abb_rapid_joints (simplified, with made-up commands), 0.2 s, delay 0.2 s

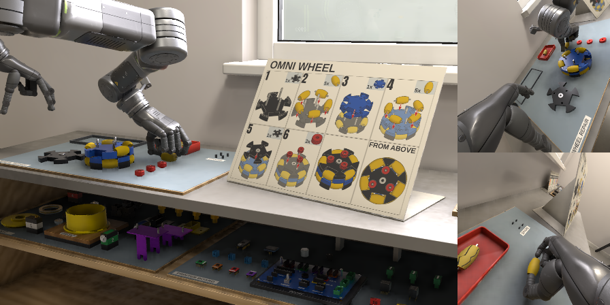R joints 83 22 -107 81 -126 97 -27, 544 -196 18, 18 -2 -98, 11 -99 4, 23, tips 16 21 106, 17 73 108, 6 44 74, -10 40 66, -22 39 60. L joints 58 55 -59 128 52 -71 37, 423 154 136, 0 0 -100, -87 50 0, 96, tips 16 12 123, 23 -106 124, 6 -106 125, -10 -40 66, -21 -39 60. Torso joints 252. Base. Camera -662 -1024 361, 86 47 -22, 48 -88 -1
T_ROB_R: MoveAbsJ [83.0,22.2,-107.2,81.5,-126.1,96.8,-26.8], v10, fine, tool0;
T_ROB_R: g_MoveTo 22.9;
T_ROB_R: Set_thumb [16.4,20.6,106.4];
T_ROB_R: Set_index [16.8,73.3,107.6];
T_ROB_R: Set_middle [6.1,43.7,74.3];
T_ROB_R: Set_ring [-10.1,40.0,66.2];
T_ROB_R: Set_little [-21.6,39.1,59.9];
T_ROB_L: MoveAbsJ [57.8,55.2,-59.4,128.0,52.1,-71.4,37.4], v10, fine, tool0;
T_ROB_L: g_MoveTo 96.0;
T_ROB_L: Set_thumb [15.5,12.1,123.1];
T_ROB_L: Set_index [23.3,-105.8,124.0];
T_ROB_L: Set_middle [6.0,-106.3,125.4];
T_ROB_L: Set_ring [-9.8,-40.5,65.9];
T_ROB_L: Set_little [-21.3,-38.9,59.6];
Set_torso [251.9];
Set_base [0.0,0.0,0.0];

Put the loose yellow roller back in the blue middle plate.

T_ROB_R: MoveAbsJ [82.9,22.2,-107.2,81.4,-126.1,96.7,-26.8], v10, fine, tool0;
T_ROB_R: g_MoveTo 17.7;
T_ROB_R: Set_thumb [16.5,23.2,106.4];
T_ROB_R: Set_index [17.8,68.5,106.7];
T_ROB_R: Set_middle [6.1,43.7,74.4];
T_ROB_R: Set_ring [-10.1,40.1,66.3];
T_ROB_R: Set_little [-21.4,39.1,60.0];
T_ROB_L: Set_thumb [15.6,12.2,123.3];
T_ROB_L: Set_middle [6.0,-106.5,125.4];
T_ROB_L: Set_ring [-9.8,-40.4,65.6];
T_ROB_L: Set_little [-21.1,-38.9,59.7];
Set_base [0.0,-0.1,0.0];
